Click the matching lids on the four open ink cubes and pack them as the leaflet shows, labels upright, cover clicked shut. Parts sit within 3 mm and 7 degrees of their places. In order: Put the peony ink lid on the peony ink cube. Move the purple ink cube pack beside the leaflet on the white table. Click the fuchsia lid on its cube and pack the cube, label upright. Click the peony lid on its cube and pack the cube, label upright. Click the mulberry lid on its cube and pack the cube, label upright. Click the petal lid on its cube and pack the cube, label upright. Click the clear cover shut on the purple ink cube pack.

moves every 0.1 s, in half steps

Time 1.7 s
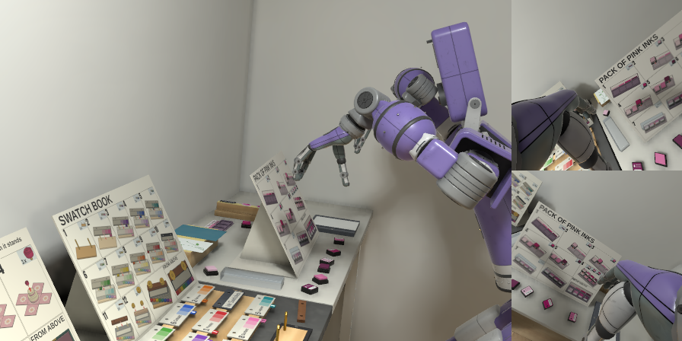C511 R594568725500600500405500533096t515488623i521606624m504606625r487607622e627524792 L545573640500600500595500467096t515512623i521394624m504394625r487393622e612555580

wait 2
Ri501500500r500489501
Ri502500500m501500500r500458494
Rm502500500r502436467
Rm502500500r503448447
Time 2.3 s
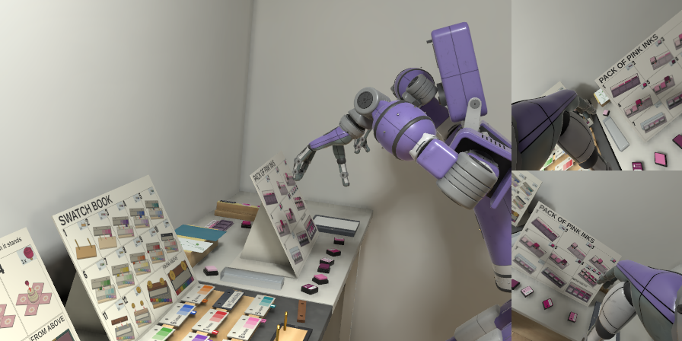C511 R594568725500600500406500533096t515488623i523605624m505606625r488564615e627524792 L545573640500600500595500467096t515512623i521394624m504394625r487393622e612555580

Ri501500500r502476456
Rr501496478
Rr500499493
Ri500498501r500500495
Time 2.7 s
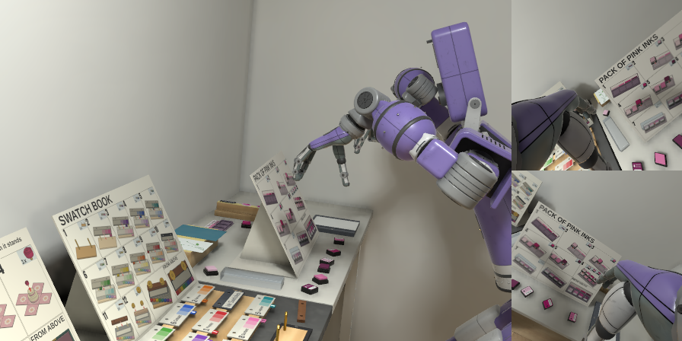C511 R594568725500600500406500533096t515488623i524605624m506606625r490540570e627524792 L545573640500600500595500467096t515512623i521394624m504394625r487393622e612555580

R496504499493504496500t500506501i500491501m500494500
R488512495483510490500t500511501i500486501m500488500
R479520491469520484500t500512501i500488500m500488500
R468528490454530475500t500513500i500490499m500488500
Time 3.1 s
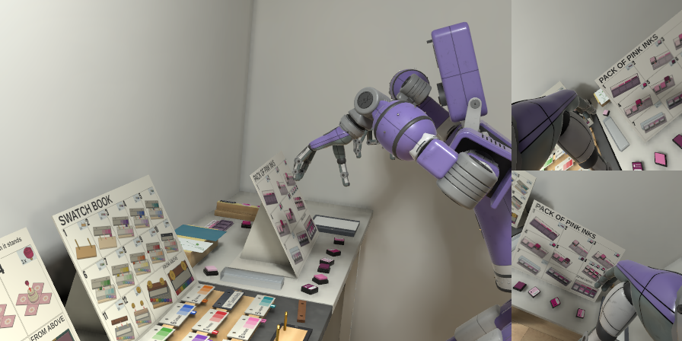C511 R592570724507599487409511540081t515498624i524592626m506596625r490540566e626528794 L545573640500600500595500467096t515512623i521394624m504394625r487393622e612555580

R461536492443540468500t500513500i500489500m500488500
R456544491440546463500t500513500i500488500m500488500
R456548491439550459500t500511500i500494500m500488500
R457552493440552456500t500504500i500495500m500495500e501572527
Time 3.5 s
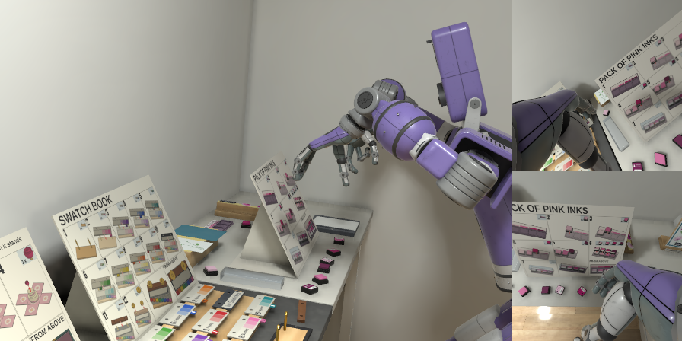C511 R583579720520579442434555552053t515512624i523580625m506582625r490540566e624544800 L545573640500600500595500467096t515512623i521394624m504394625r487393622e612556580

R460554497442552454500t500503500m500496500
R462554498442552454500t500502500
R464556497443554451500t501514498i500493499m500492498r500500497
R467556494447552450500t500502500i500498500m500498500r500500499
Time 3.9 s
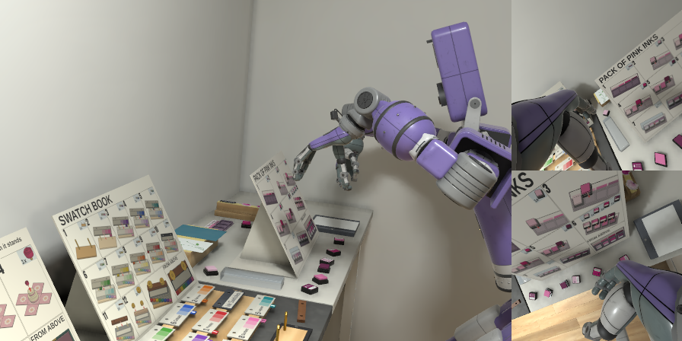C511 R574589717511539409480591537044t515518624i524576625m506577625r490540566e626561805 L545573640500600500595500467096t515512623i521394624m504394625r487393622e612556580

R469556494446552448500t500499500i500501500m500501500
R473554493446552446500r500500502e524572512
R476550494446552446500r500500501e527566509
R477544492446550446500
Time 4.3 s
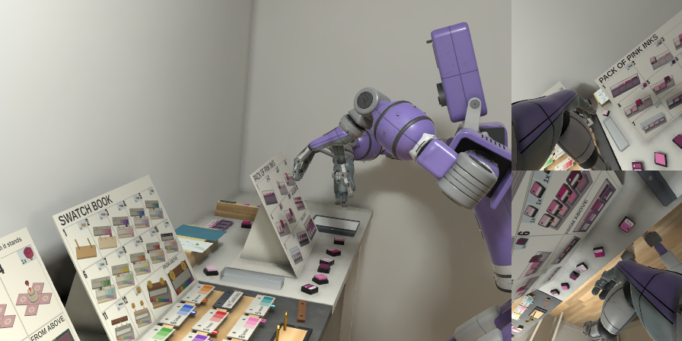C511 R567599715482502402526596497045t515517624i524577625m506578625r490540566e630576807 L545573640500600500595500467096t515512623i521394624m504394625r487393622e612556580

R479540491446548446500
R481532491446548446500
R480522489446548446500
R480516489443546445500
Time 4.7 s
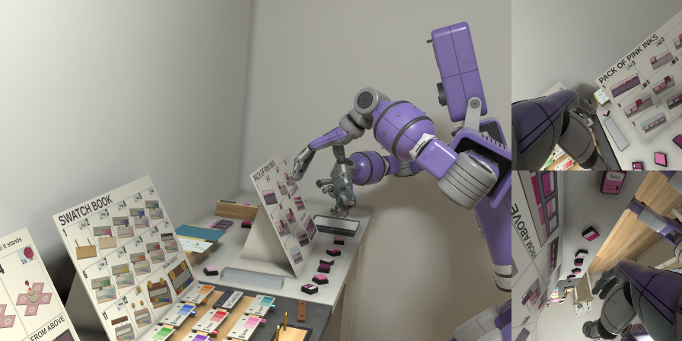C511 R561605714444480420551568447046t515517624i524577625m506578625r490540566e637591807 L545573640500600500595500467096t515512623i521394624m504394625r487393622e612556580

R479508491444546447500
R478506494443546445500
R480502495446544446500
R481500497447542444500
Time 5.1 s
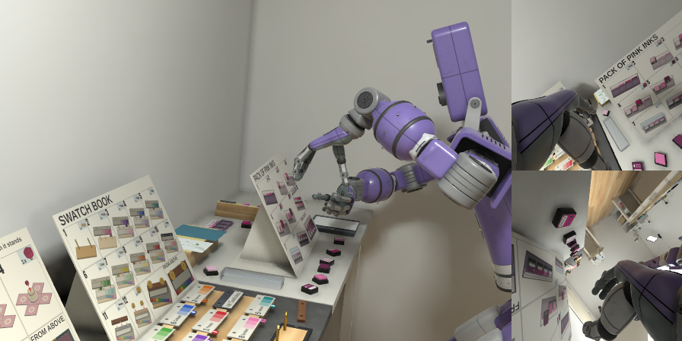C511 R555607714413484453544517412046t515517624i524577625m506578625r490540566e643603804 L545573640500600500595500467096t515512623i521394624m504394625r487393622e612556580

R484502500451542441500
R488508501456540437500
R498514499459536434500
R505518496464532431500
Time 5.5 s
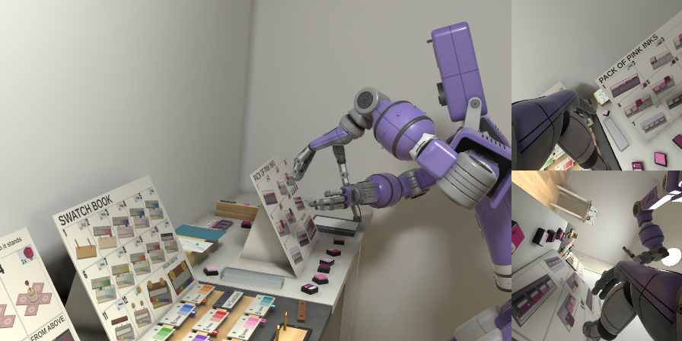C511 R552610715403518481513470405046t515517624i524577625m506578625r490540566e644606802 L545573640500600500595500467096t515512623i521394624m504394625r487393622e612556580

R515524496472528429500e477476506
R528530495478524427500e471466508
R542532493486518425500e468452511
R553532496491514424500e463438510
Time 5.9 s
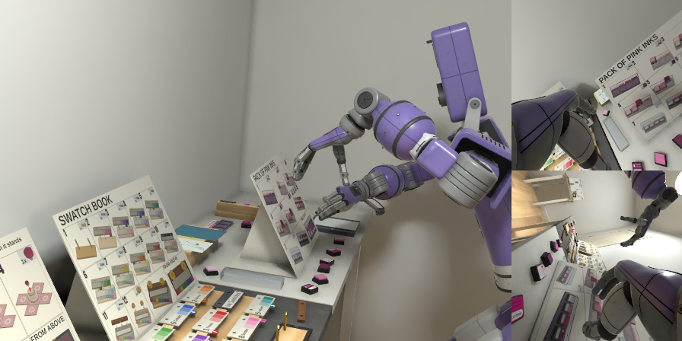C511 R557617714420559491479457412046t515517624i524577625m506578625r490540566e638599804 L545573640500600500595500467096t515512623i521394624m504394625r487393622e612555580

R563530503497508422500e469430515
R572524511504504422500
R576514521507502426500
R574504527509498433500
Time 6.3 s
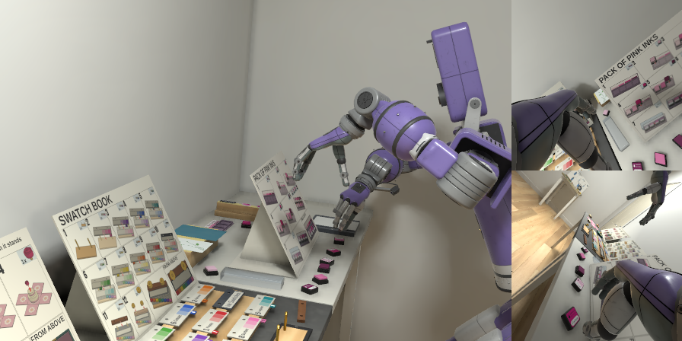C511 R575624717470595495452481414046t515517624i523577625m506578625r490540566e633585807 L545573640500600500595500467096t515512623i521394624m504394625r487393622e612555580

R559496527509496448500
R544492523506496461500
R522496519504496476500
R502502516501494489500
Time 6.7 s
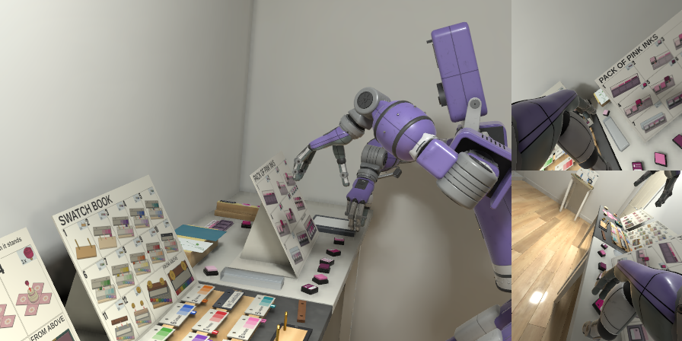C511 R586624722499600500452499412046t515517624i524577625m506578625r490540566e633577809 L545573640500600500595500467096t515512623i521394624m504394625r487393622e612555580

R488508524501488498500
R479514537500480500500
R470520550500474500500
R466524559500468500500
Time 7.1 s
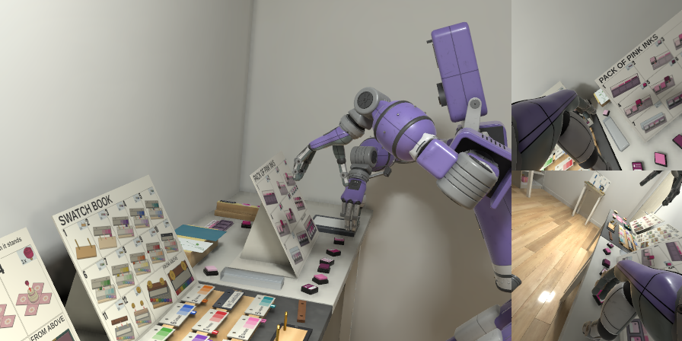C511 R583626728500600500462500408046t515517624i524577625m506578625r490540566e635578810 L545573640500600500595500467096t515512623i521394624m504394625r487393622e612555580

R465528561500468500500
R468536557501470502500
R480538539501478502500
R489532520
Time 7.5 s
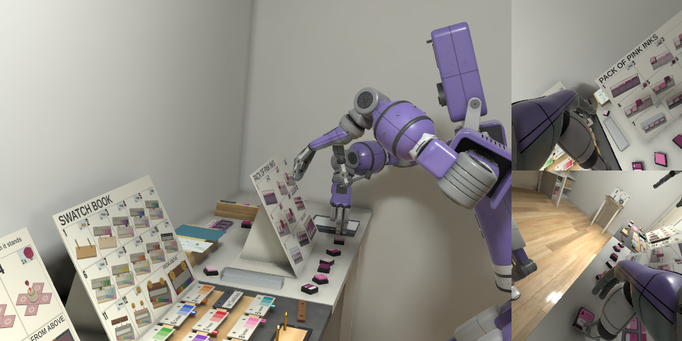C511 R576634741500600499485499401046t515517624i524577625m506578625r490540566e635582809 L545573640500600500595500467096t515512623i521394624m504394625r487393622e612555580

R497520505
R500508500
hold
hold
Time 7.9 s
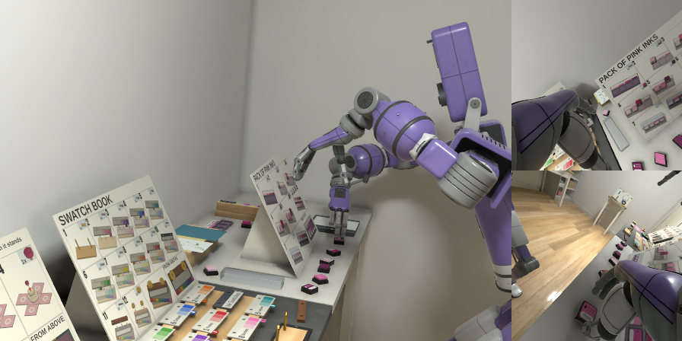C511 R575636741500600500486500401046t515517624i524577625m506578625r490540566e635583809 L545573640500600500595500467096t515512623i521394624m504394625r487393622e612555580

R501514502t500501500i500498500m500498500
R501526502t500506500e499506498
R501528502t500502500e497504497
R498522501500498500500t500504500i500498500m500498500
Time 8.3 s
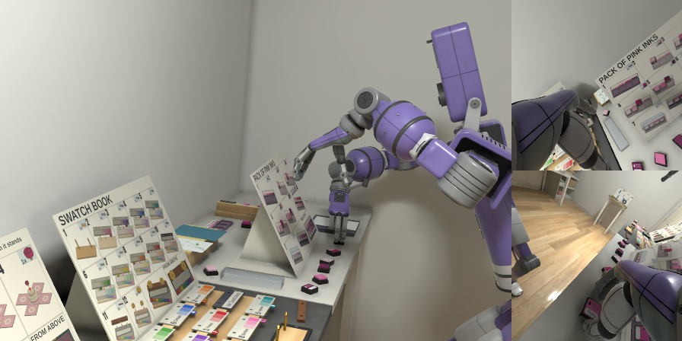C511 R576640742500600500486500401041t515519624i523575625m506576625r490540566e635584809 L545573640500600500595500467096t515512623i521394624m504394625r487393622e612555580

R500514500t501515497i499492499m500492498r500500498
Rt500501500i500499500m500499500r501500500
Rt500510498i500495499m500495499r500500499
Rt499500500i500499500m500499500r500500501
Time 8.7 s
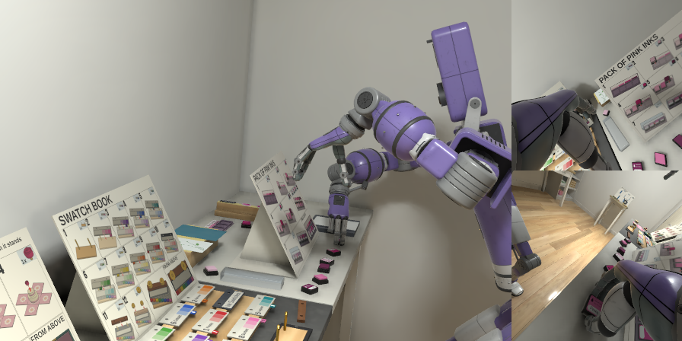C511 R575642742500600500486500401032t515525624i523572625m506573625r490540565e635585808 L545573640500600500595500467096t515512623i521394624m504394625r487393622e612555580

Rt501514497i500492499m500493499r500500498
Rt503525492i499487497m500488496r500500497
Rt503530489i499485496m500486495
R500498500t503530489i498483496m500485495r500500497
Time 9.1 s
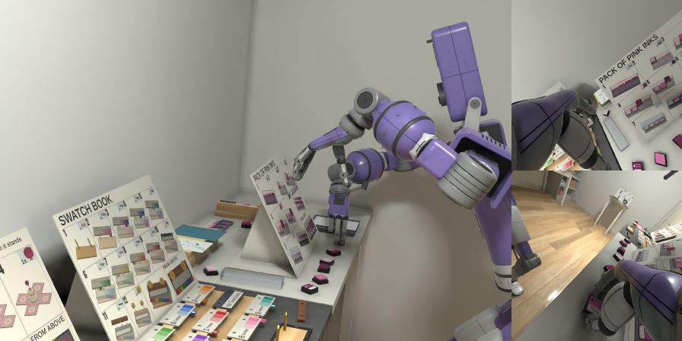C511 R575642742500600500486500401027t515528623i524570625m506571624r490540563e635585808 L545573640500600500595500467096t515512623i521394624m504394625r487393622e612555580

R499488498500502500500m499484495r500500497
R498476494
R493468473500510500500t503530488r500501497
R484464448500518500500
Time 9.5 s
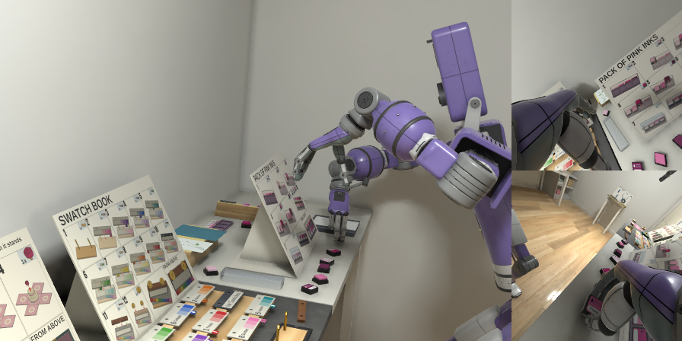C511 R575638739500600500483500401027t515527624i523569625m506570625r490540560e634583808 L545573640500600500595500467096t515512623i521394624m504394625r487393622e612555580

R477476423500526500500
R472490406500532500500r500501498e447492465
R471498396500534500500
R469502396500534500500
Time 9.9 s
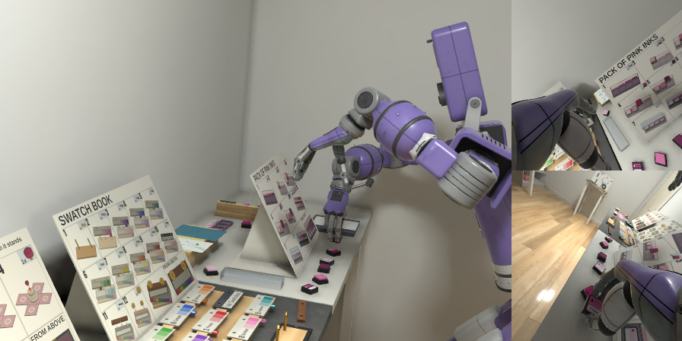C511 R570635723500600500465501406027t515528624i523570625m506570625r490542557e623581800 L545573640500600500595500467096t515512623i521394624m504394625r487393622e612555580

R469504394498532501500i498484495r500501499
R468502393499532502500
R469500394501532502500
R468496393501530502500e442506410
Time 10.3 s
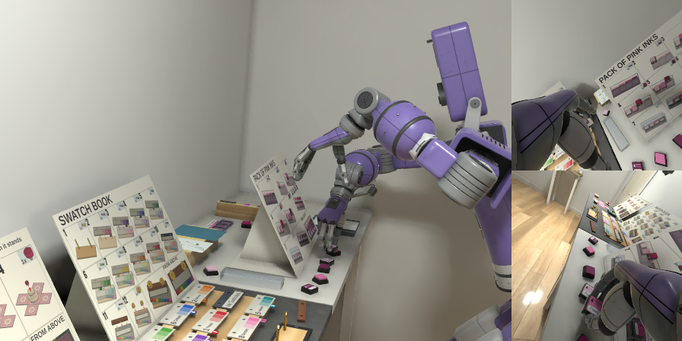C511 R563635698501600500441501419027t515528624i523570625m506570625r490543556e610584785 L545573640500600500595500467096t515512623i521394624m504394625r487393622e612555580

R468494391499528502500e446502401
R470492392501528502500
R473488393500528500500
R475488395500526500500
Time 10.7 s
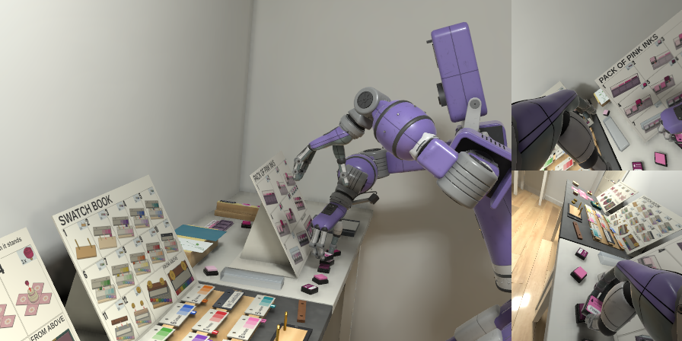C511 R557633674501600500426501433027t515528624i523570625m506570625r490543556e600585762 L545573640500600500595500467096t515512623i521394624m504394625r487393622e612555580

R478488404501524502500
R484492417501520502500e489492408
R488496441499516502500e494492433
R492500465501510502500
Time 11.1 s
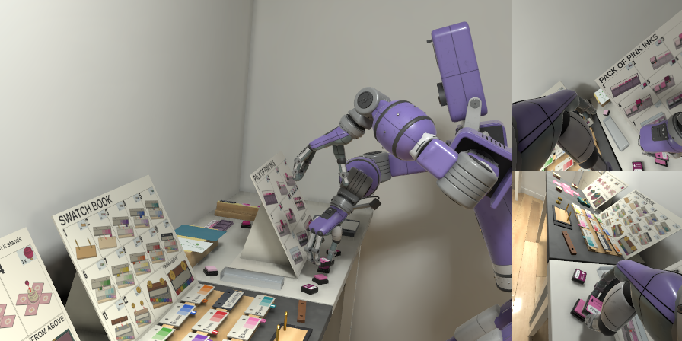C511 R553631657501600500416501445027t515528624i523570625m506570625r490543556e597583743 L545573640500600500595500467096t515512623i521394624m504394625r487393622e612555580

R496502485
hold
hold
R500500500
R500502500
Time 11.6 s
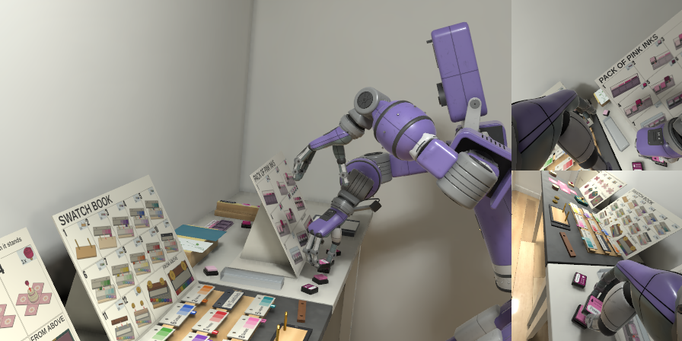C511 R552631655500600500415500447027t515528624i523570625m506570625r490543556e597583740 L545573640500600500595500467096t515512623i521394624m504394625r487393622e612555580

R501510502498500501500
R501520502
R501528502
R500528500
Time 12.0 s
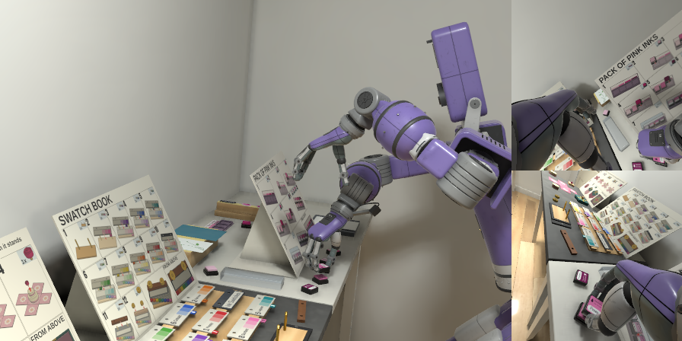C511 R552635655500600499415500447027t515528624i523570625m506570625r490543556e597586740 L545573640500600500595500467096t515512623i521394624m504394625r487393622e612555580

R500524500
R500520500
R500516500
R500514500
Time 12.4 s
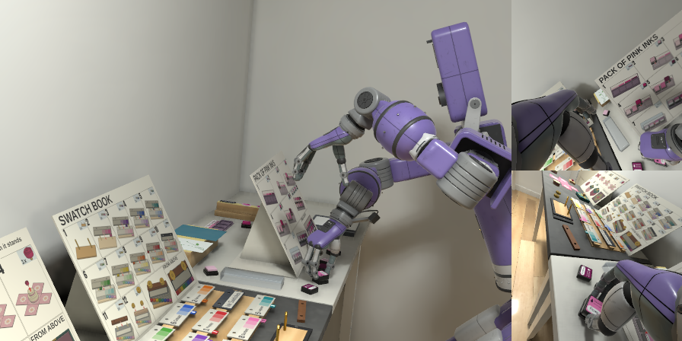C511 R552640655500600500415500447027t515528624i523570625m506570625r490543556e598588740 L545573640500600500595500467096t515512623i521394624m504394625r487393622e612555580

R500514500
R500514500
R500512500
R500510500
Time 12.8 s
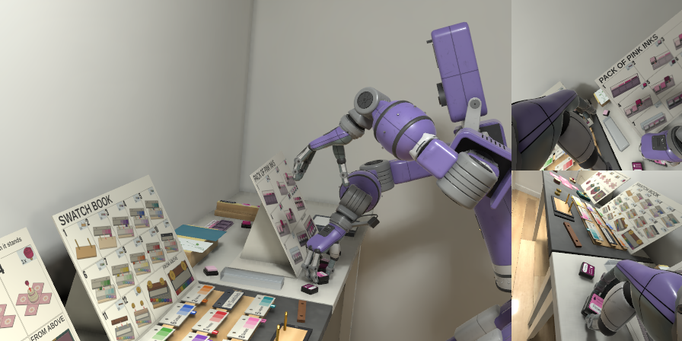C511 R552642655500600499415500447027t515528624i523569625m506570625r490543556e599590740 L545573640500600500595500467096t515512623i521394624m504394625r487393622e612555580

R500510500
R501508502t503529489i499484496m500485495
R501500502t503524492i499486497m500488496
R501492502t502516496i500491498m500492498
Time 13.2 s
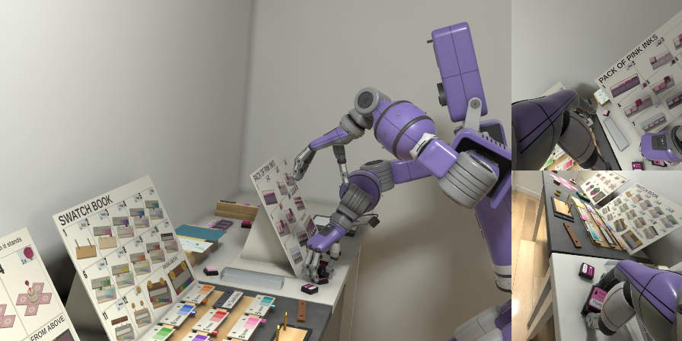C511 R552642655500600499415499447023t515530623i523567625m506568625r490543556e599590740 L545573640500600500595500467096t515512623i521394624m504394625r487393622e612555580

R500492500t500505499i499498499m500498499
R500494500t500499500i499501500m500501500
Rt500498500i499502500m500502500
Rt500498500i500502500m500503500
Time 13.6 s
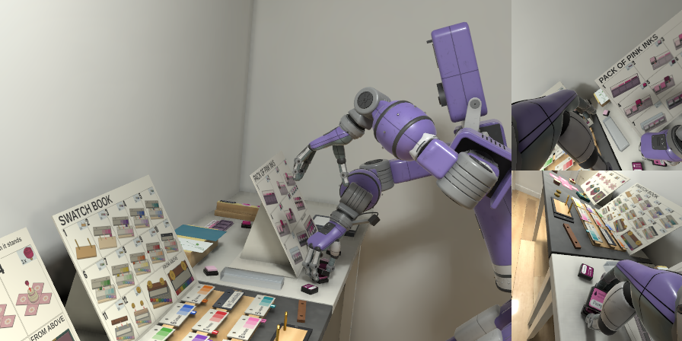C511 R553641655500600499415500447025t515529624i523569625m506569625r490543556e599589740 L545573640500600500595500467096t515512623i521394624m504394625r487393622e612555580

Rt500497500i500503500m500503500
Rt500494500i500504500m500504500r500499503
Rt500494500i501502500m500502500r500498506
Rr500497507
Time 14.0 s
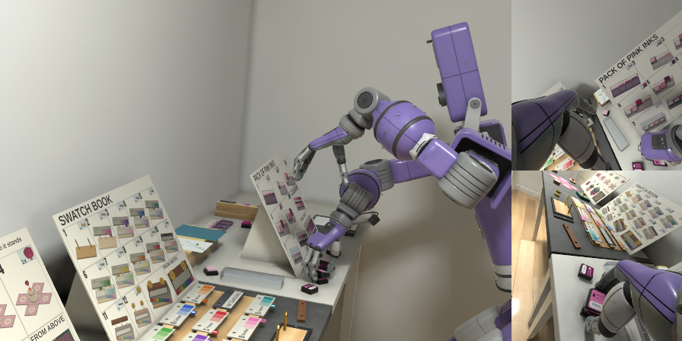C511 R553641655500600499415500447033t515524624i523573625m506572625r490542557e598589740 L545573640500600500595500467096t515512623i521394624m504394625r487393622e612555580

Rr500499506
R500498500r500500504
R500488500t500499501
R501474502r500500502e493478504
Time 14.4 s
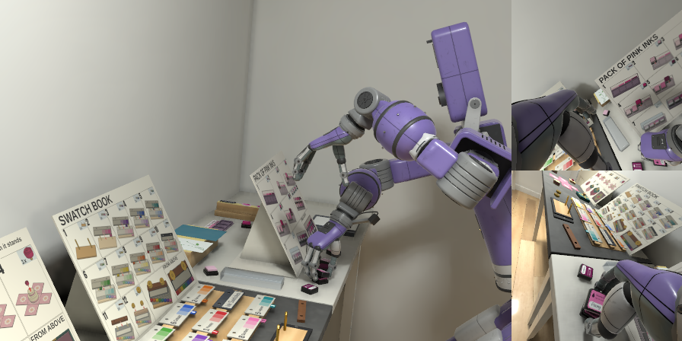C511 R553640655500600500415500447036t515522624i524573625m506573625r490540565e598589740 L545573640500600500595500467096t515512623i521394624m504394625r487393622e612555580

R505452511
R513434523500496500500
R523428547500492500500
R532432570502490499500e499464581
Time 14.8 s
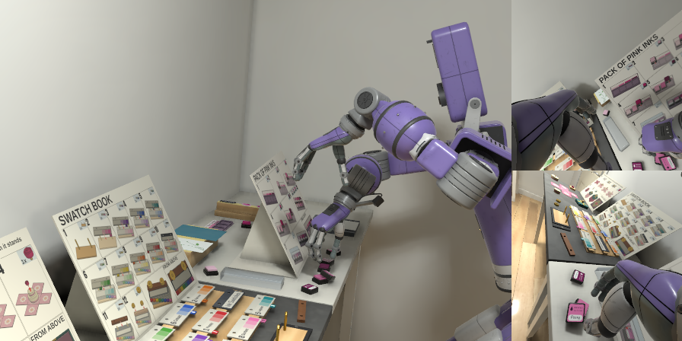C511 R555627661499600499417499444037t515521625i524573625m506573625r490540566e597582748 L545573640500600500595500467096t515512623i521394624m504394625r487393622e612555580

R538440585501488498500e506454596
R541448590501486498500e515462602
R544456594499484498500e528476602
R544458594499484498500e536480600
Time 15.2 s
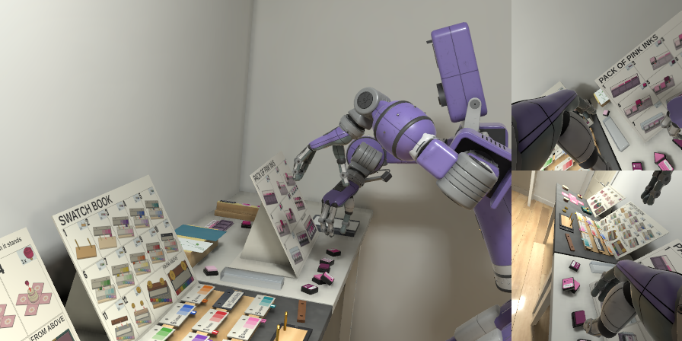C511 R564615680499600499423499436037t515521625i524573625m506573625r490540566e600575769 L545573640500600500595500467096t515512623i521394624m504394625r487393622e612556580

R544460594501484498500e543480598
R545460596501484498500e551478596
R542458594501486498500
R543458596502486499500
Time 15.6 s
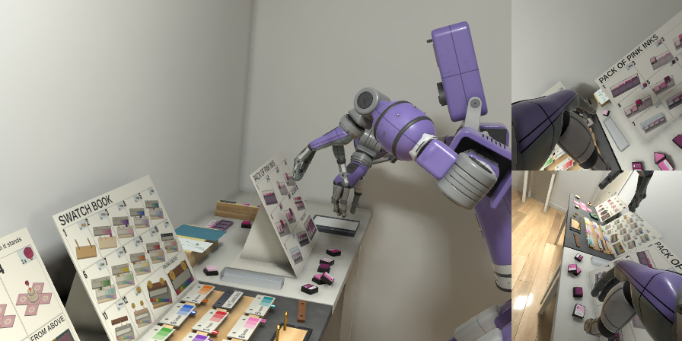C511 R573606700500600500430499428037t515521625i524573625m506573625r490540566e610570790 L545573640500600500595500467096t515512623i521394624m504394625r487393622e612556580

R544460594501484498500
R544460594499484498500
R545458596499484498500
R544460594501484498500
